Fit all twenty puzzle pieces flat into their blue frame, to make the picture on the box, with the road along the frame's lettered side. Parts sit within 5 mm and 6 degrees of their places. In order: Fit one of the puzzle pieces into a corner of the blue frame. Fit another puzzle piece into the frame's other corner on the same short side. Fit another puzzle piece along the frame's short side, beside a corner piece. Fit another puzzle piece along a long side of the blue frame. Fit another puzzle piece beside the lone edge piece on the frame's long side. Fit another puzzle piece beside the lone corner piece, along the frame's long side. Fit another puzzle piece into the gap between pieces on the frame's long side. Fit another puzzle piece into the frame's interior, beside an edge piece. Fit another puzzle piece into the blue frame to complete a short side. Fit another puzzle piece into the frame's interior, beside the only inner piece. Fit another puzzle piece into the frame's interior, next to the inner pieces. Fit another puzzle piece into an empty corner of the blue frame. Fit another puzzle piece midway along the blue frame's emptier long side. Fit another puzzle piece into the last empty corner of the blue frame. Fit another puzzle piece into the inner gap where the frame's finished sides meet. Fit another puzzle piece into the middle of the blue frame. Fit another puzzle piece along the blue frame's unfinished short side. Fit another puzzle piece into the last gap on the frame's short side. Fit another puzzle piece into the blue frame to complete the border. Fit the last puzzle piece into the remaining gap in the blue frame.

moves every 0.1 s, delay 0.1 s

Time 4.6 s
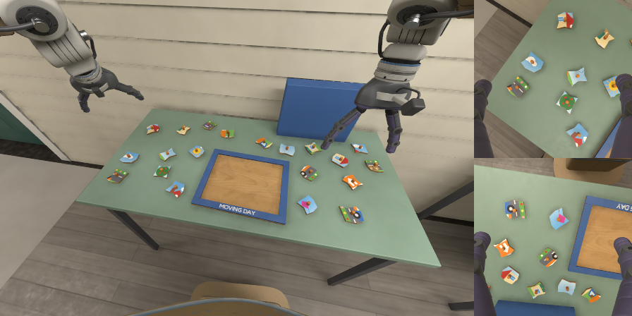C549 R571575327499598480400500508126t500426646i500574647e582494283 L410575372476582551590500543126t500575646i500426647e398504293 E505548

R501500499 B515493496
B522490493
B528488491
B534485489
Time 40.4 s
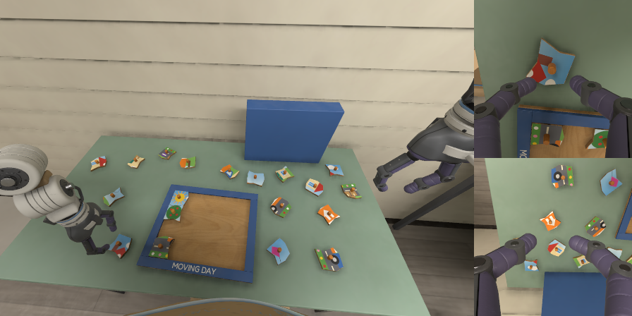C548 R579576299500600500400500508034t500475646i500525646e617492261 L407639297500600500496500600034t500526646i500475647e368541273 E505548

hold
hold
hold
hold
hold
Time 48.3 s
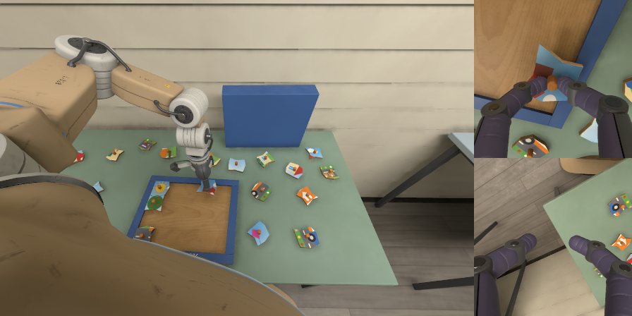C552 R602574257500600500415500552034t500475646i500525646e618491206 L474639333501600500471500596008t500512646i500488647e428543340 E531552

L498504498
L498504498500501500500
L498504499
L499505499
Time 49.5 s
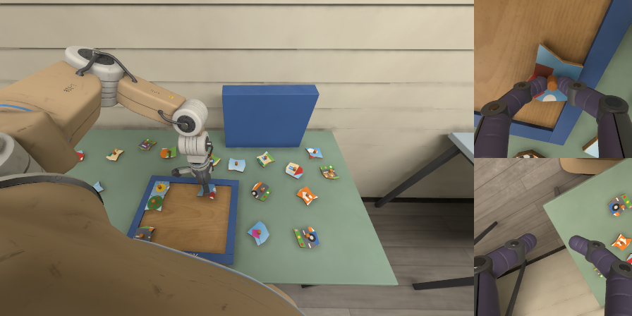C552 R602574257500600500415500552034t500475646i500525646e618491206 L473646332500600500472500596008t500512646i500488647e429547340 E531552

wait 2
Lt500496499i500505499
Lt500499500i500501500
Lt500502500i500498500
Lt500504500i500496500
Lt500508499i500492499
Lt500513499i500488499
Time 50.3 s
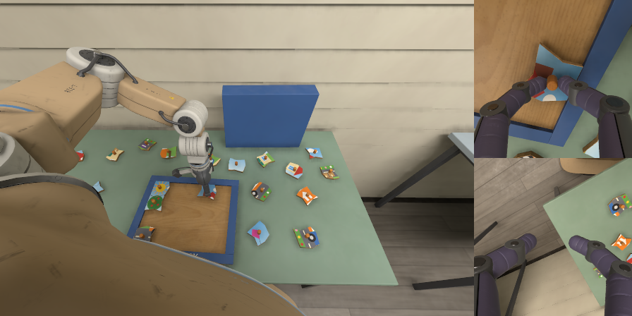C552 R602574257500600500415500552034t500475646i500525646e618491206 L473647333500600500472500596012t500514647i500485647e429547340 E531552

Lt500510499i500491499
Li500495500
Lt500501500
hold
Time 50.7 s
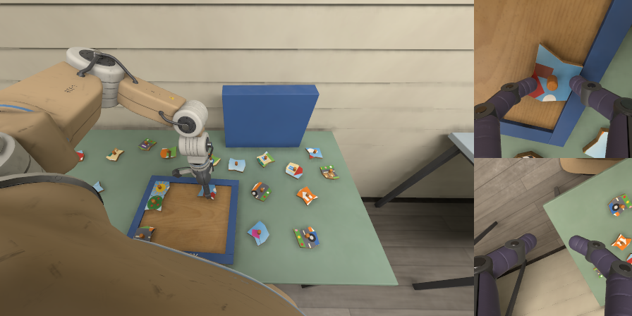C552 R602574257500600500415500552034t500475646i500525646e618491206 L473647333500600500472500596034t500526646i500475647e429547340 E531552

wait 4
L499496499
L499489499
L502482497
L508477493
L517478485500500501500
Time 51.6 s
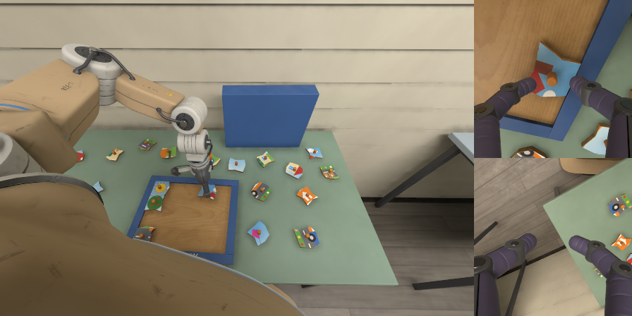C552 R602574257500600500415500552034t500475646i500525646e618491206 L473643332501600500472500596034t500526646i500475647e428546340 E531552

L530486474
L541494465e553502503
L547499460e566499498
L546499459e566495493
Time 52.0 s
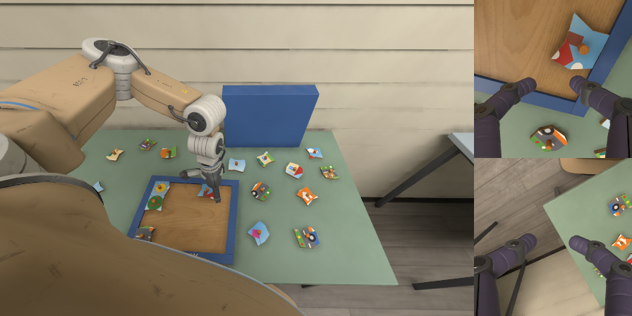C552 R602574257500600500415500552034t500475646i500525646e618491206 L485638323500600500472500596034t500526646i500475647e442544341 E531552

L546499459e564500486
L546499460e558501482
L546499460e558498476
L540498465e548496476
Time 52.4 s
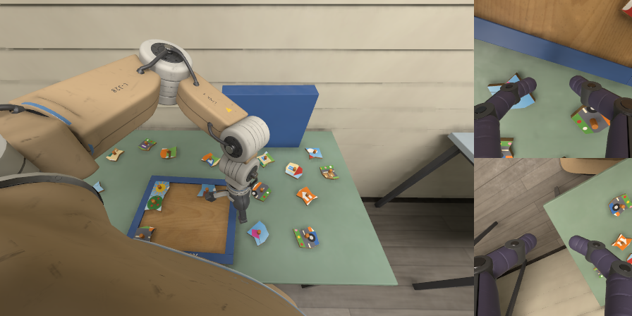C552 R602575257500600500415500552034t500475646i500525646e617491206 L504638307499600500472499596034t500526646i500475647e468544336 E531552

L529498474e531498482
L516499485499499499500e516502489
L506499493e507501495
hold
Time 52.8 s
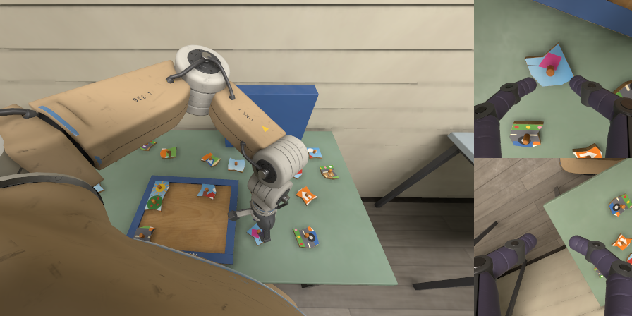C552 R602575257500600500415500552034t500475646i500525646e617491206 L517638296499600500471500596034t500526646i500475647e483543328 E531552

hold
hold
hold
hold
L497499501
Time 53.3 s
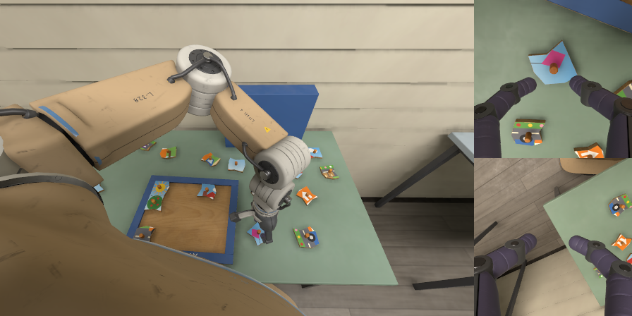C552 R602574257500600500415500552034t500475646i500525646e617491206 L517638295500600500471500596034t500526646i500475647e484543328 E531552

hold
hold
hold
L500510499t500496500i500505500
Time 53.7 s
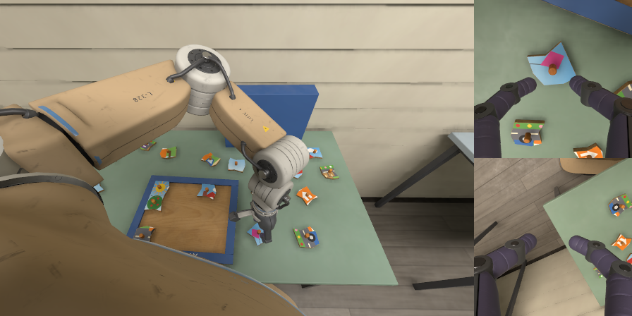C552 R602574257500600500415500552034t500475646i500525646e617491206 L517638296500600500471500596034t500526646i500475647e483543328 E531552

L500521499501501500500
L500525500t500496500i500505500
L500522500t500496500i500505500
L499515500t500496500i500505500
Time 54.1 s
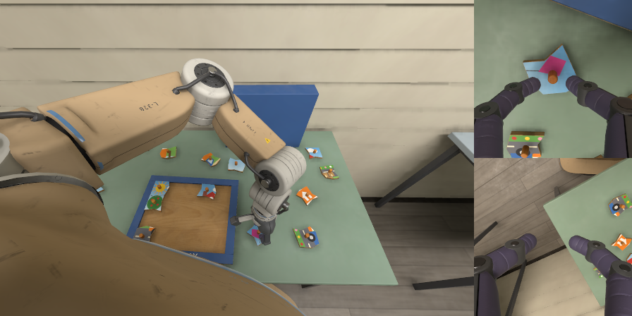C552 R602574257500600500415500552034t500475646i500525646e617491206 L517646296499600500472500596025t500521646i500480647e484548327 E531552

L499507499t500496500i500505500
Lt500496500i500505500
Lt500496500i500505500
L498499500t500496500i500505500
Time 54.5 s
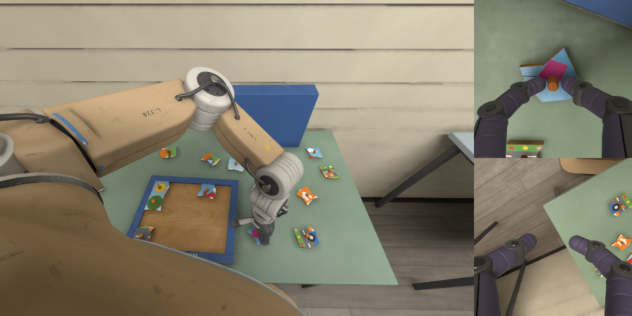C552 R602574257500600500415500552034t500475646i500525646e617491206 L518649296500600500472500596014t500516646i500485647e484551326 E531552

Lt500496500i500505500
Lt500496500i500501500
Lt500498499i500505498
Lt500497498i500507496
hold
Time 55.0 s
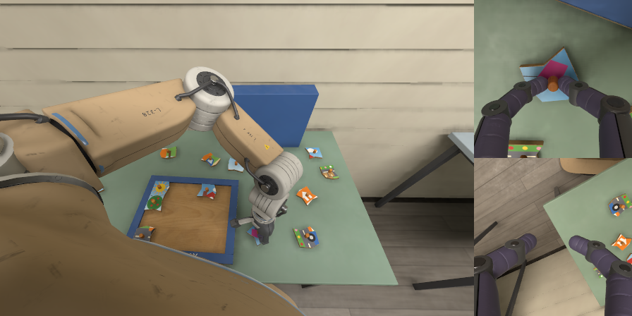C552 R602574257500600500415500552034t500475646i500525646e617491206 L517649296500600500472500596009t500513646i500488647e484551326 E531552

Lt500495498i500508497
Li500507498
L499498499
L499493499
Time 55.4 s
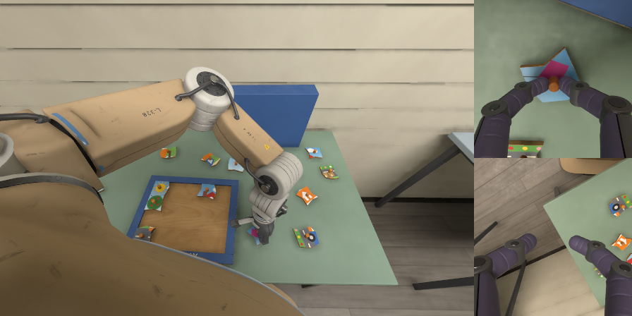C552 R602574257500600500415500552034t500475646i500525646e617491206 L517649296500600500472500596008t500513646i500489646e484551326 E531552

L498487500
L493480504500502500500
L484475509499505500500
L469477518499511500500
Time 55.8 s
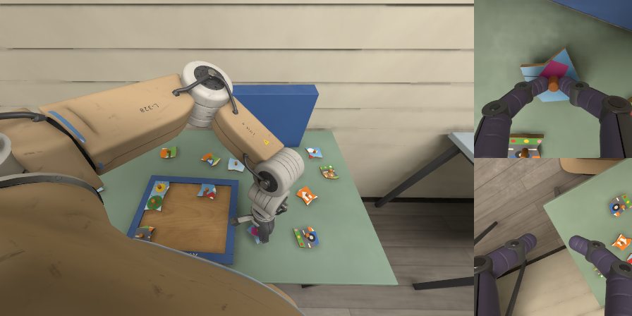C552 R602574257500600500415500552034t500475646i500525646e617491206 L516645296500600500473500596008t500513646i500489647e483548327 E531552

L457482527500516500500
L449490531500519500500e449483525
L447496532500519500500
L447499532500519500500
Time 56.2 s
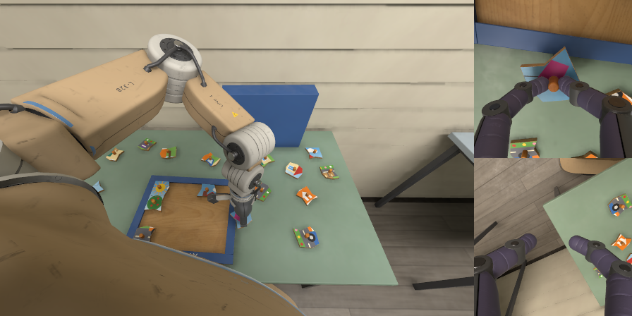C552 R602574257500600500415500552034t500475646i500525646e617491206 L501638306500600500493500600008t500513646i500489647e467540337 E531552

L447500533500520501500
L447499533500520501500
L448499532500519500500
L449499530500519500500
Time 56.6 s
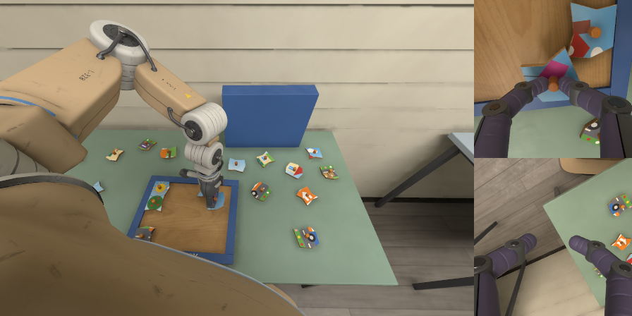C552 R602574257500600500415500552034t500475646i500525646e617491206 L480638320500600500521500598008t500513646i500489647e441538342 E531552

L452500528500518500500e444501487
L464503522501514501500e461504489
L476506514501509501500e476507492
L490505506
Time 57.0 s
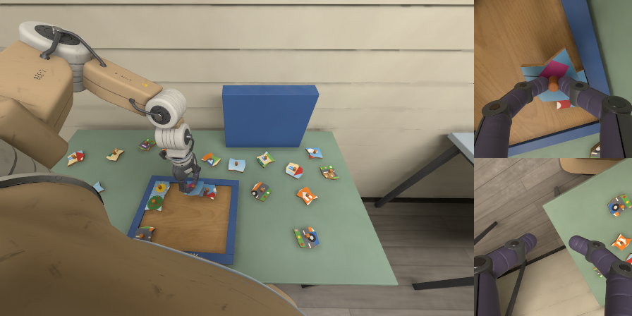C552 R602574257500600500415500552034t500475646i500525646e618491206 L461639331501600499543500590008t500513646i500489647e417537338 E531552

L497501501
hold
hold
hold
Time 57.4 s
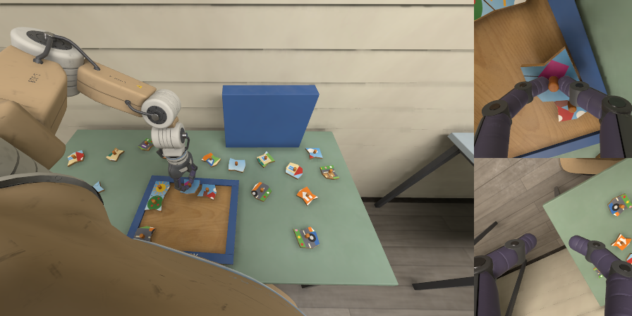C552 R602574257500600500415500552034t500475646i500525646e618491206 L458640333500600500546500589008t500513646i500489647e415539337 E531552

hold
L501498499
L502498499
hold
L501499499
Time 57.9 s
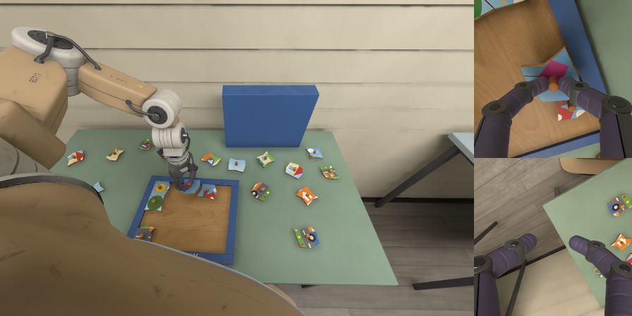C552 R602574257500600500415500552034t500475646i500525646e618491206 L459640333500600500546500589008t500513646i500489647e415539337 E531552

hold
hold
L499499499
L499502499
L499504499
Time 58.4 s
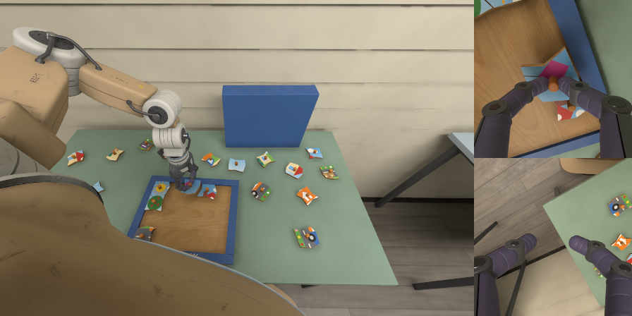C552 R602574257500600500415500552034t500475646i500525646e618491206 L459640333500600500546500589008t500513646i500489647e415539337 E531552

L499505499
L499504499
L499504499500501499500
L499505499
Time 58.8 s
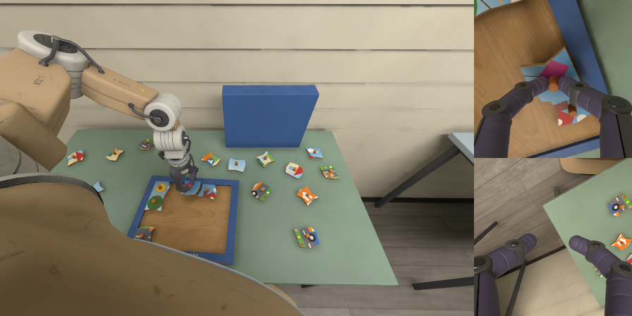C552 R602574257500600500415500552034t500475646i500525646e618491206 L459643333500600500546500589008t500513646i500489647e416540337 E531552

L499505499
L500505499
L501504500
L502504500
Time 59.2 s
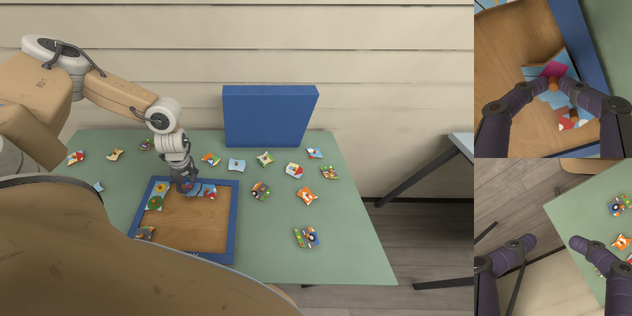C552 R602574257500600500415500552034t500475646i500525646e618491206 L458645333501600500547500588008t500513646i500489647e416542337 E531552

L502503500
L501502500
L500501499
L500500499
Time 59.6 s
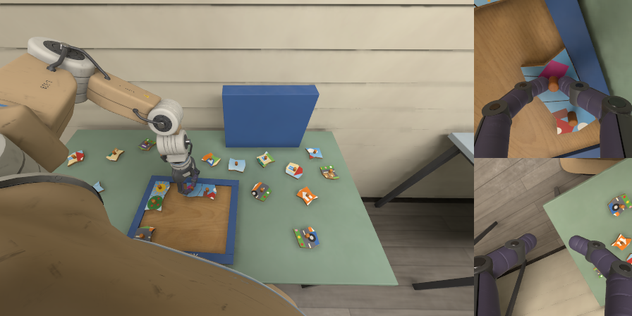C552 R602574257500600500415500552034t500475646i500525646e618491206 L459647334501600500547500588008t500513646i500489647e417543337 E531552

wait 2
Lt500498500i500504499
Lt500501500i500501500
Lt500502500i500498500
Lt500504500i500496500
Lt500510500i500488500
L500498499t500510500i500487500
Li500490500
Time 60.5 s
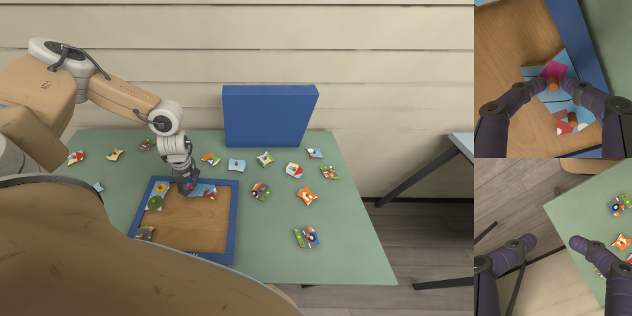C552 R602574257500600500415500552034t500475646i500525646e618491206 L459647334501600500547500588018t500519646i500484647e417543337 E531552

hold
hold
hold
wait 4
L500494499
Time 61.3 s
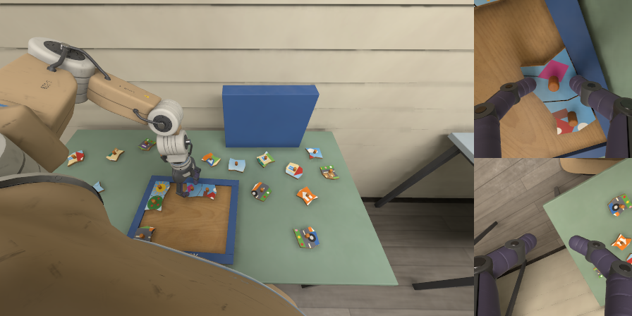C552 R602574257500600500415500552034t500475646i500525646e618491206 L459647334501600500547500588034t500526646i500474647e417543337 E531552

L500488499
L504481499501499501500
L512476499501498501500
L529479499500497501500
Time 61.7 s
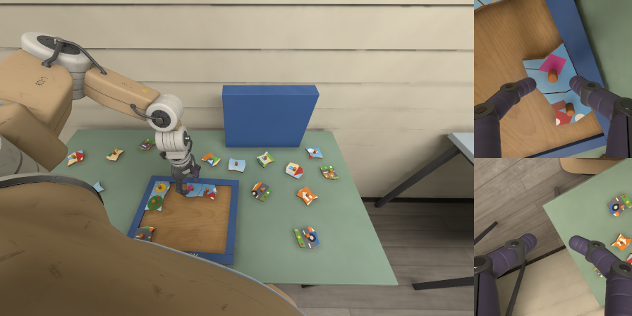C552 R602574257500600500415500552034t500475646i500525646e618491206 L460642334500600501546499589035t500526646i500474647e416541337 E531552

L548488499500495501500
L561495499500494500500
L566498499500493500500e568501506
L569499499500492500500
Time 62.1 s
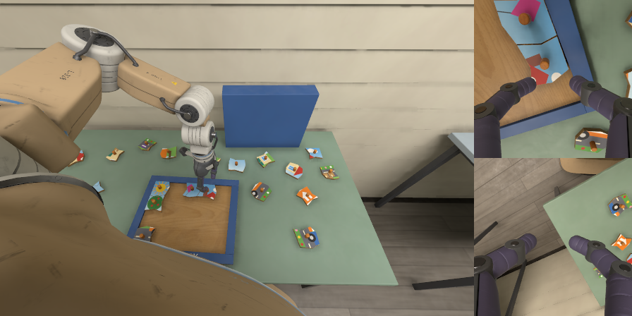C552 R602575257500600500415500552034t500475646i500525646e618491206 L480638334500600500540500592035t500526646i500474647e433539341 E531552

L568499499500492500500
L568498498500493499500
L565498499501493499500
L554499499501494499500
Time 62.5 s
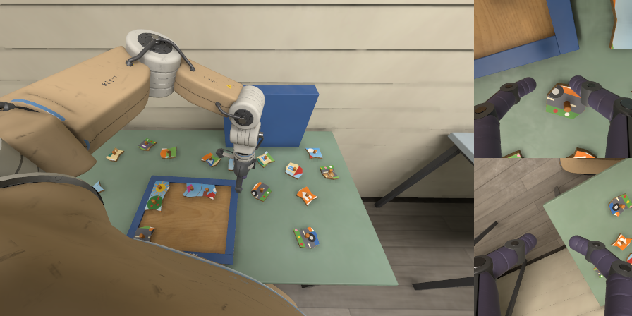C552 R602575257500600500415500552034t500475646i500525646e617491206 L509638334499600500529501596035t500526646i500474647e460540339 E531552

L537499499501496499500
L520499500
hold
L500499500
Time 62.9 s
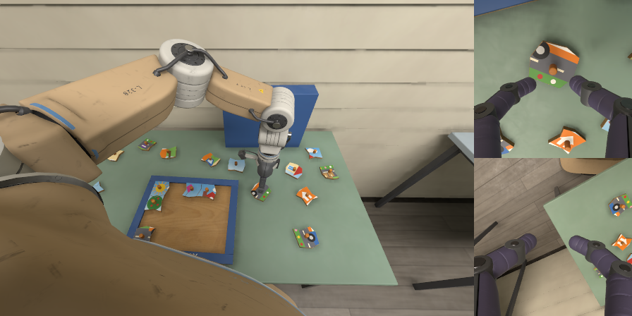C552 R602575257500600500415500552034t500475646i500525646e617491206 L523638334499600500524500597035t500526646i500474647e475542333 E531552

hold
hold
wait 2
L497499500
L496499500
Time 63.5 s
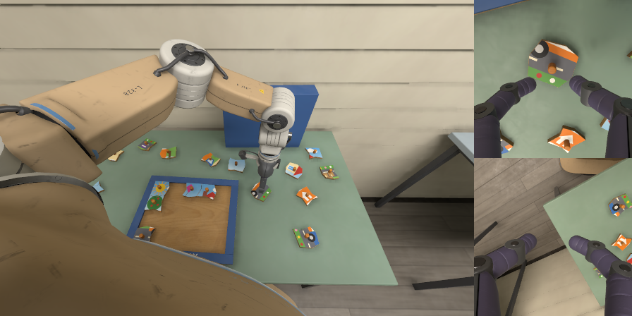C552 R602575257500600500415500552034t500475646i500525646e617491206 L523638334500600501525500597035t500526646i500474647e476542333 E531552

hold
hold
hold
L500509499t500495500i500506500
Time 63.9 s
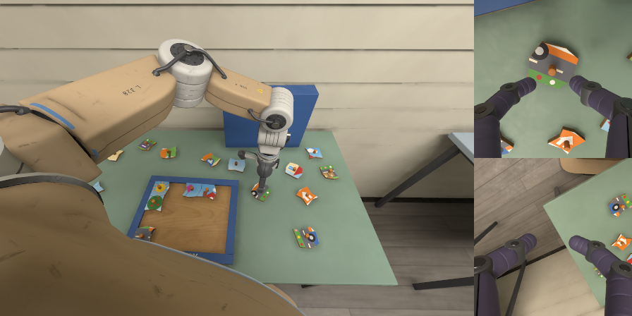C552 R602575257500600500415500552034t500475646i500525646e617491206 L522638334500600501525500597035t500526646i500474647e475542333 E531552

L501520498499500500500
L501524498
L500521498t500496500i500506500
L499514498t500496500i500506500
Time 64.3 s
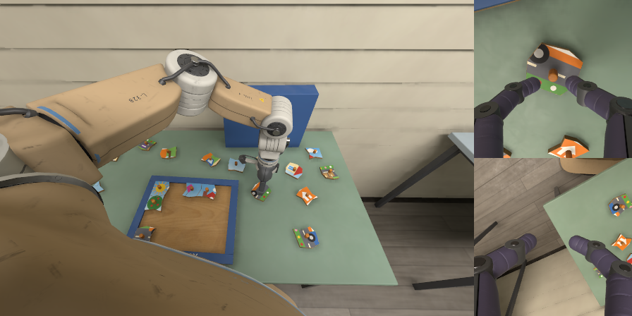C552 R602575257500600500415500552034t500475646i500525646e617491206 L523645333499600499525501597025t500521646i500480647e477547331 E531552

L499507499t500496500i500506500
Lt500496500i500506499
Lt500496500i500506499
Lt500496500i500505500
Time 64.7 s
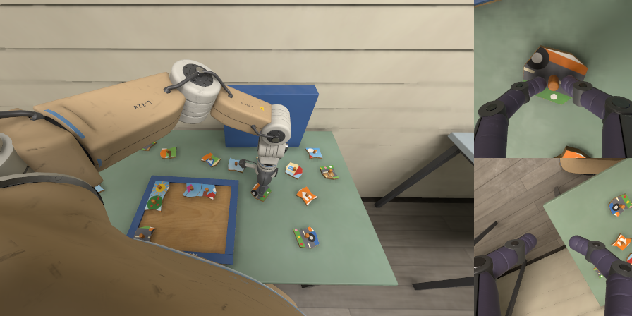C552 R602575257500600500415500552034t500475646i500525646e617491206 L523649333499600500525501597014t500516646i500486647e478550330 E531552

Lt500495500i500505500
Lt500498499i500504498
Lt500497498i500506497
hold
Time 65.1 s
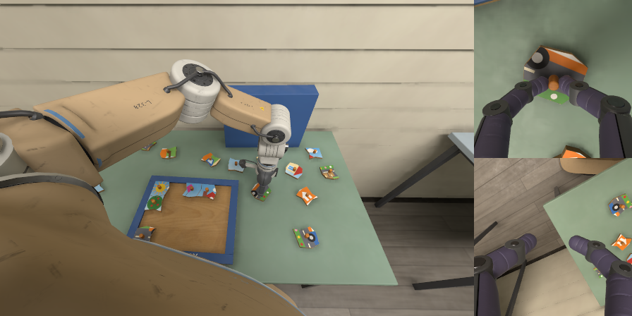C552 R602575257500600500415500552034t500475646i500525646e617491206 L523649333500600500525500597009t500514646i500489647e478550330 E531552

Lt500494498i500508497
Li500507498
hold
hold
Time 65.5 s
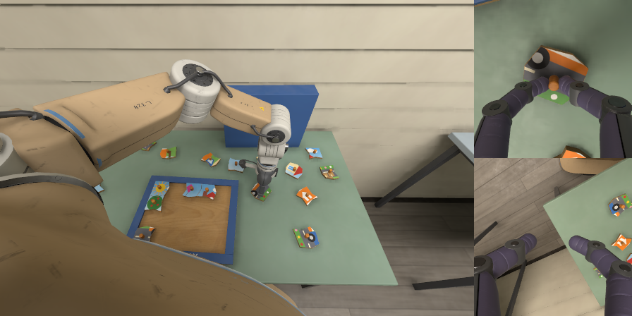C552 R602575257500600500415500552034t500475646i500525646e617491206 L523649333500600500525500597008t500513646i500489647e478550330 E531552

L499493499
L498487498
L494480494500502499500
L489476487500506499500
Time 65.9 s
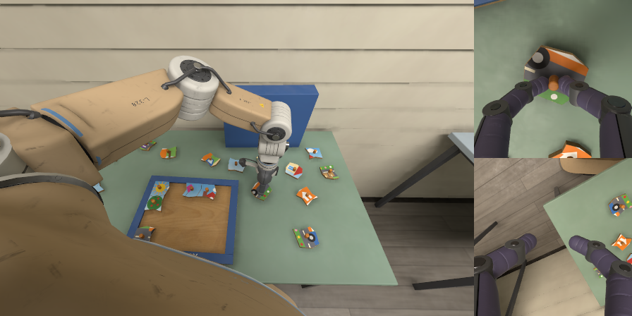C552 R602575257500600500415500552034t500475646i500525646e617491206 L523646333500600500525500597008t500513646i500489647e477548331 E531552

L481477474500513500500e487481509
L473483462500519500500
L467490455500523500500
L466497454500524501500
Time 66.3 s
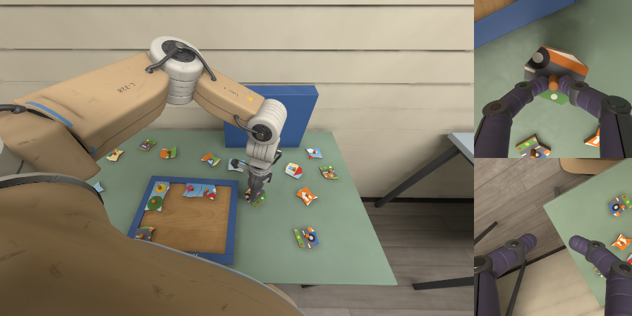C552 R602575257500600500415500552034t500475646i500525646e617491206 L515638321501600501544499590008t500513646i500489647e471542335 E531552

L466499453500524501500
L466500453499524501500
L466500453499524501500e508503497
L470500457499522501500e514506493
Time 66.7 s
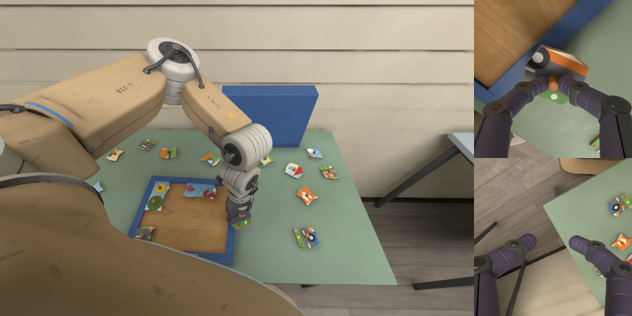C552 R602575257500600500415500552034t500475646i500525646e617491206 L501638302501600501572499570008t500513646i500489647e469543336 E531552

L477499467500517501500e514505494
L485499479500511501500i500509497
L492499490
L496499496499501500500
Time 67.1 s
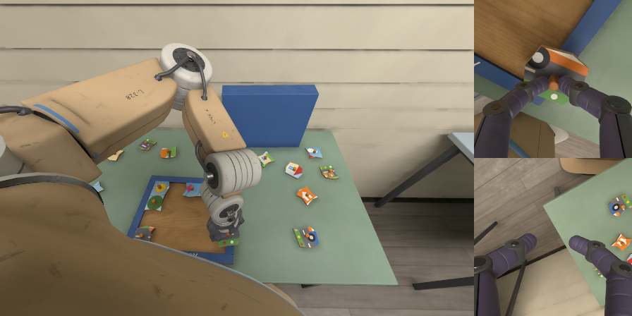C552 R602574257500600500415500552034t500475646i500525646e617491206 L493638291500600501585499553007t500513646i500489647e475544333 E531552

L499499499499500500500
hold
hold
hold
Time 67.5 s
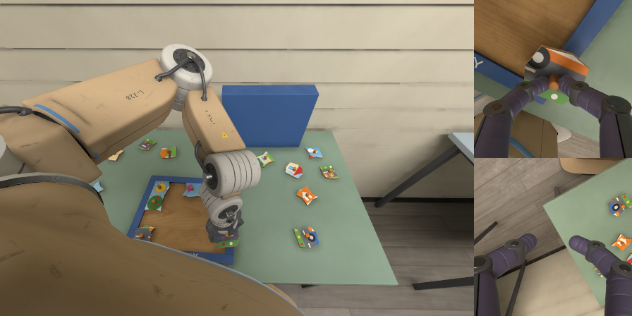C552 R602574257500600500415500552034t500475646i500525646e617491206 L493638290500600500585500552007t500513646i500489647e475544333 E531552

hold
B498502498
B494509495
B487518491
B480528487
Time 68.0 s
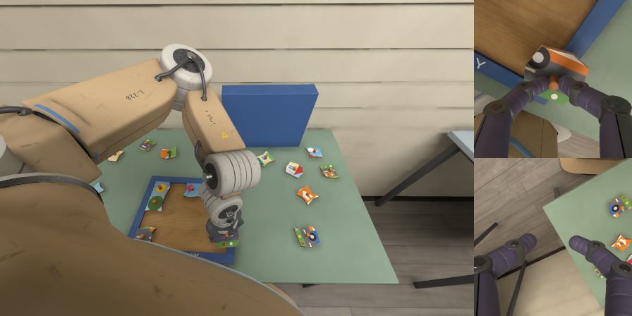C552 R601575257499600500415499552034t500475646i500525646e617491206 L492638290500600500585500552007t500513646i500489647e474544333 E531552

B474536484
B469544480
B466548477
B464551476
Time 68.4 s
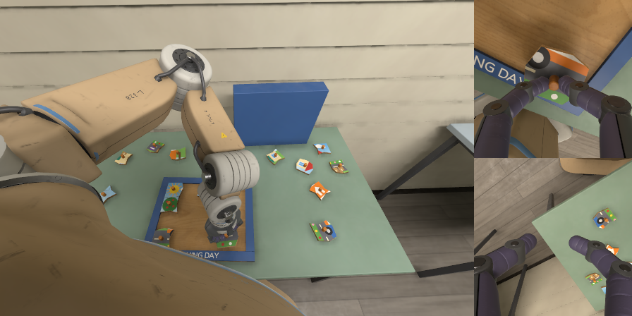C552 R601574257500600500415500552034t500475646i500525646e620491207 L492638290500600500585500552007t500513646i500489647e476544333 E531552

B464550477
L500499500 B465549478
B468545479
B473539482
